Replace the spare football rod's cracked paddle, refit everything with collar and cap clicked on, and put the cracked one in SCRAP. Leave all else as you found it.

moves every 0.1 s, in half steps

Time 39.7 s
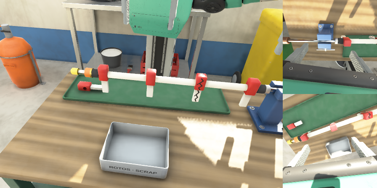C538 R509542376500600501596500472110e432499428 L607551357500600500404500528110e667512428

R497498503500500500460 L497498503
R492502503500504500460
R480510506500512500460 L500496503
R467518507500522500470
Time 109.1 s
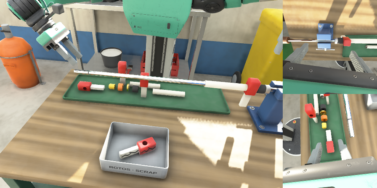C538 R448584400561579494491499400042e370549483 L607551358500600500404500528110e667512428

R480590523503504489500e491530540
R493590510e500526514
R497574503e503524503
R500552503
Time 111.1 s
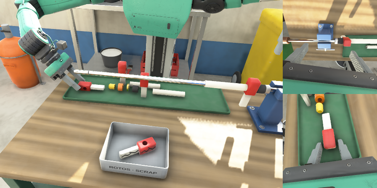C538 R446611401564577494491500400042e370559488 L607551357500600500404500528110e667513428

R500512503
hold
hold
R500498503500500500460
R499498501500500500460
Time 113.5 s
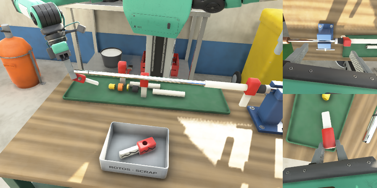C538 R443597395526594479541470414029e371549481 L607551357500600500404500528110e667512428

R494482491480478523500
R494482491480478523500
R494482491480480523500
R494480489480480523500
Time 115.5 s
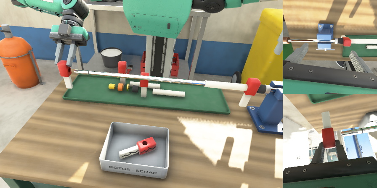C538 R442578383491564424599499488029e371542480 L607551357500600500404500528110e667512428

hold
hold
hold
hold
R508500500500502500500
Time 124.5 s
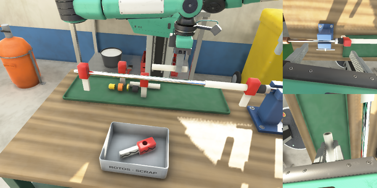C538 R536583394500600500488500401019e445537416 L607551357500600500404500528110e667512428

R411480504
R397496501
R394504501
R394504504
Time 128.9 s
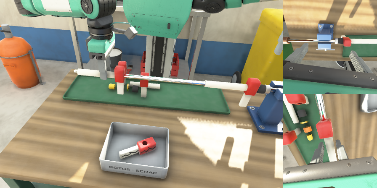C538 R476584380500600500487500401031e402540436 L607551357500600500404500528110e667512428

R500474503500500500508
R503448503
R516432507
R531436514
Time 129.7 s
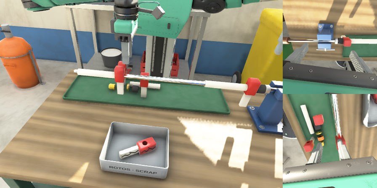C538 R496573386500600500487500401039e412533429 L607551357500600500404500528110e667512428

R583540533
R566548527
R537550517
R513546507
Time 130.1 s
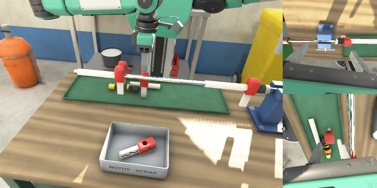C538 R509584391500600500488500401039e422538424 L607551357500600500404500528110e667512428

R501528504
hold
hold
hold
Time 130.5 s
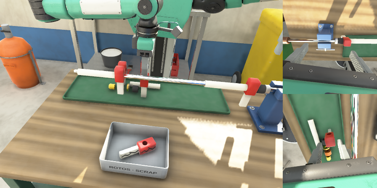C538 R509586391500600500488500401039e422540424 L607551357500600500404500528110e667512428

R499514501500498500500
R499530501500496500500
R497536503501496499500
R497530503500496500500
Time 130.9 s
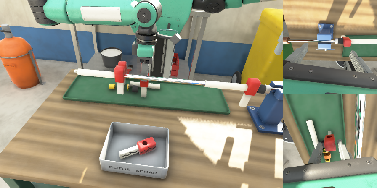C538 R509592391500600501491501400039e421543424 L607551357500600500404500528110e667512428

R497518503
hold
hold
hold
R499498501500500500461
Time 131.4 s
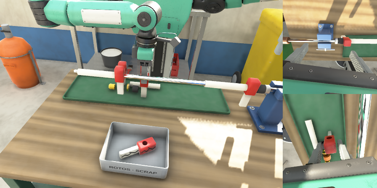C538 R509594391500600500491500400039e421544424 L607551357500600500404500528110e667512428

hold
hold
hold
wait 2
R494478503
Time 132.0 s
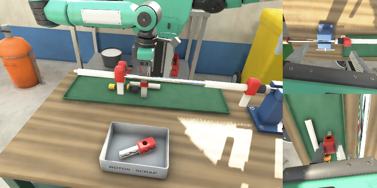C538 R509594391500600500491500400027e421544424 L607551357500600500404500528110e667512428

R486460503
R460462506499500499500
R434476507
R411482507
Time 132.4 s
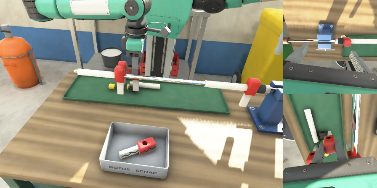C538 R498587392500600500491500400027e414541428 L607551357500600500404500528110e667512428

R400486507
R395490508500502500500
R394490507
R397488507501502501500
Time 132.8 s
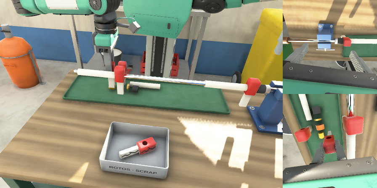C538 R475585393501600499491500400027e397541440 L607551357500600500404500528110e667512428

R395488508
R395488508
R395490505500502500500
R402490495
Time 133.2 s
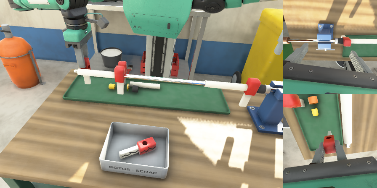C538 R452583394501600500489500401027e384540454 L607551358500600500404500528110e667512428

R412490483500502500500
R442492464e491492511
R473494450e511490483
R502496459
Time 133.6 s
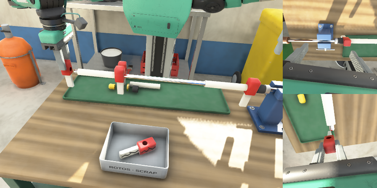C538 R442581386501600501489501401027e382539458 L607551357500600500404500528110e667512428

R520498477
R517498492
hold
hold
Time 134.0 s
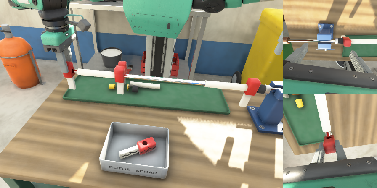C538 R444581384500600500489500401027e384538455 L607551357500600500404500528110e667512428

hold
R510498501499502499500
R523498500499502496500
R538498499
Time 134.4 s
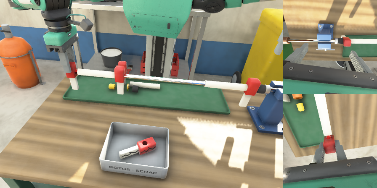C538 R448581383502600500488500401027e385539454 L607551357500600500404500528110e667512428

R547498499
R550498496
R548500497
R530500499
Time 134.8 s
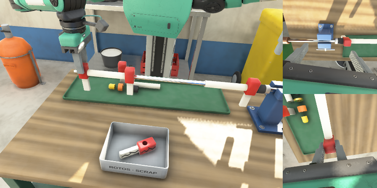C538 R458581382502600500488500401027e390539447 L607551357500600500404500528110e667512428

hold
hold
hold
R499500501500500500510
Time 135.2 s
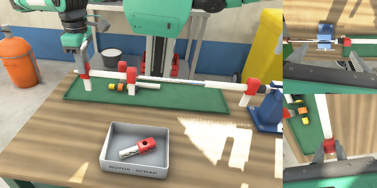C538 R459581382502600500488500401031e391539447 L607551358500600500404500528110e667512428

R499500501500500500509
hold
hold
hold
hold
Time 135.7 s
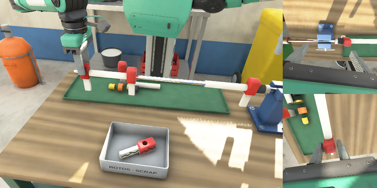C538 R459581382502600500488500401036e391539446 L607551357500600500404500528110e667512428

R499474504499500501500
R501448504
R511438509
R523446514
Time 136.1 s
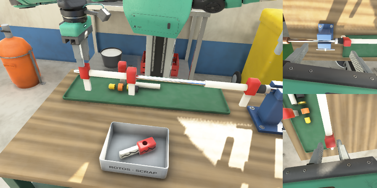C538 R460573382502600499488499401036e392535446 L607551357500600500404500528110e667512428

R542476520
R562510528
R576538534
R579550537
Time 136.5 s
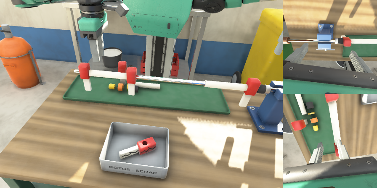C538 R473573388501600499488499401036e397535441 L607551357500600500404500528110e667512428

R580556538500500500500
R583556538
R585556537e551524463
R582556537500500500500
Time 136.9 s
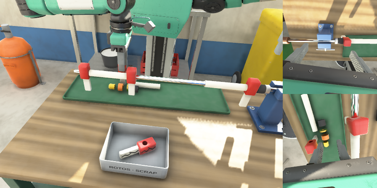C538 R492586395501600499488499401036e406540433 L607551357500600500404500528110e667512428

R582556537
R581556536500500500500
R579554537
R571548531
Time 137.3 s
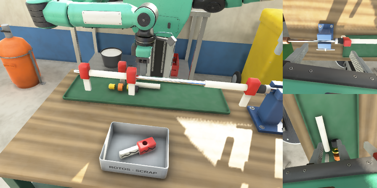C538 R510599403500600500488500401036e419547425 L607551357500600500404500528110e667512428

R549544524500498500500
R525538514
R508522506
hold
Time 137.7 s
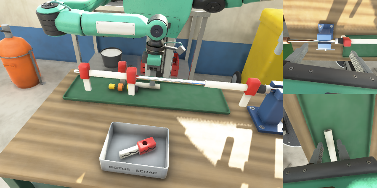C538 R518607406500600500488500401036e426552423 L607551357500600500404500528110e667512428

hold
hold
R500510503
R500522503
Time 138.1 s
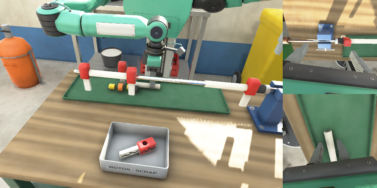C538 R518609406500600500488500401036e426553423 L607551357500600500404500528110e667512428

R500526503
R500522503500498500500
R499512501
hold
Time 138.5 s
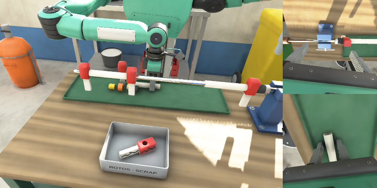C538 R518613406500600500489500401036e426555423 L607551357500600500404500528110e667512428

hold
R499498504
R499498504500500500464
hold
hold
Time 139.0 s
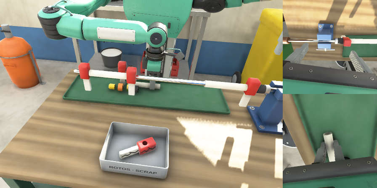C538 R518613406500600500489500401019e426555423 L607551357500600500404500528110e667512428

hold
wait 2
R499476501
R499448501
R499422501
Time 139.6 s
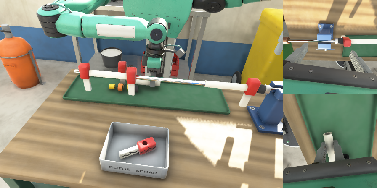C538 R518607406500600500489500401019e426552423 L607551357500600500404500528110e667512428

R499404501
R493398501
R484404501
R459430498
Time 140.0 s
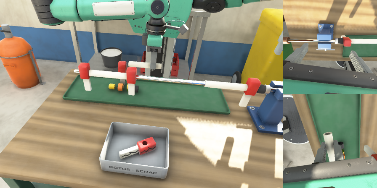C538 R516587406500600500489500401019e425541422 L607551357500600500404500528110e667512428

R432456494
R410480491
R398496488
R395504488500502500500
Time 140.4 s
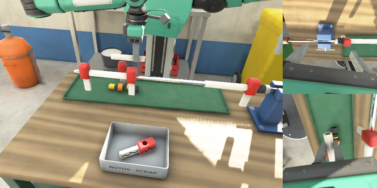C538 R498581403500600500489500401019e409539431 L607551357500600500404500528110e667512428

R394506487
R395506488
R394504490
R395502488
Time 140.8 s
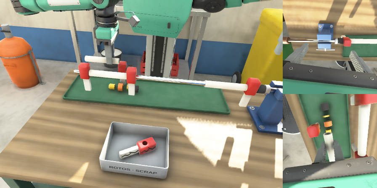C538 R474583401500600500488500401019e393540445 L607551357500600500404500528110e667512428

R395504488
R395504488
R394504487
R401504480
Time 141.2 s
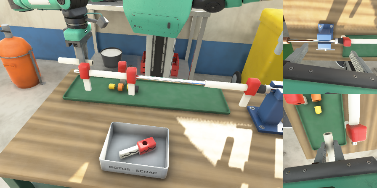C538 R451584398501600500488500401019e381541459 L607551357500600500404500528110e667512428

R412504469
R438502452
R470500445
R502498456
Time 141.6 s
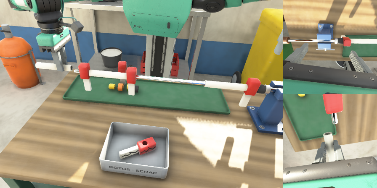C538 R437585388501600500488500401019e380542461 L607551357500600500404500528110e667512428

R520496475
R517496492
hold
hold
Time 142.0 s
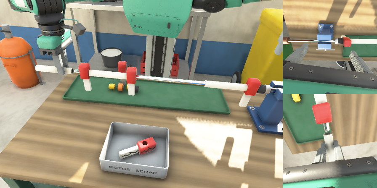C538 R440584384500600500488500401019e382542457 L607551357500600500404500528110e667512428

hold
R511498500
R524498499e514494480
R537498497e518496476
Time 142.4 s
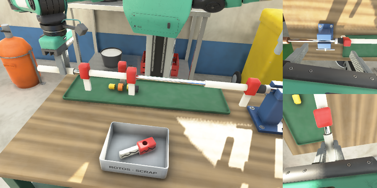C538 R443585384500600500488500401019e383541456 L607551357500600500404500528110e667512428

R547496496e524498470 Le497504494
R569500493
R591500492
R603500490
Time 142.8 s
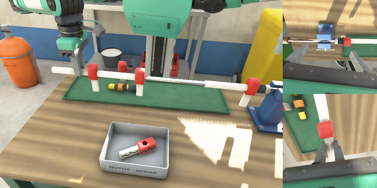C538 R457584382500600500488500401019e391541447 L607551358500600500404500528110e667513428

R600500490
R582500495
R557500497
R528500500
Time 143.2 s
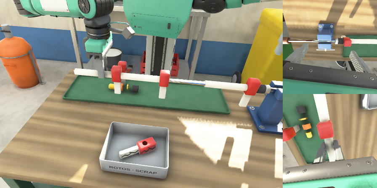C538 R475584380499600500488500401019e402540436 L607551357500600500404500528110e667513428

hold
hold
hold
R499500501500500497512
hold
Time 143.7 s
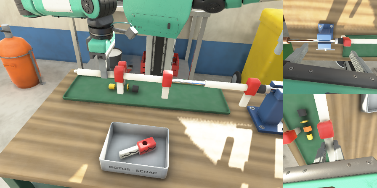C538 R476584380500600500488500401025e402541436 L607551357500600500404500528110e667513428

hold
hold
R500498503
hold
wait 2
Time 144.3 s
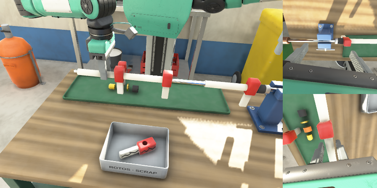C538 R476584380501600500488500401031e402541436 L607551357500600500404500528110e667513428

R499478504500500500508
R501458507
R504454518
R508464537
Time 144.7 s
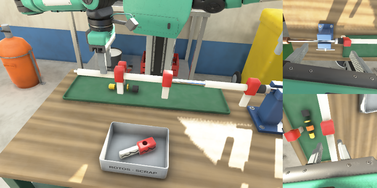C538 R477578381500600500488500401039e402538436 L607551357500600500404500528110e667513428

R514486557
R521508572
R525522585
R527526586
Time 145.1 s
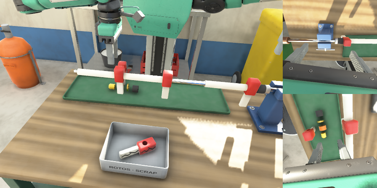C538 R482578396500600500488500401039e399538438 L607551357500600500404500528110e667513428

R524524581e496506504
R520522568e497506503 Le497502494
R511524545
R506526525
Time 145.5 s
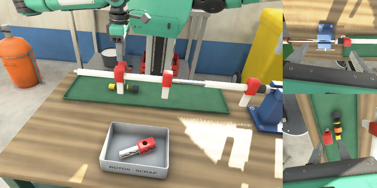C538 R486583410500600500488500401039e398540439 L607551357500600500404500528110e667513427

R501518513
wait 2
R499498501
R499500501
R499514501
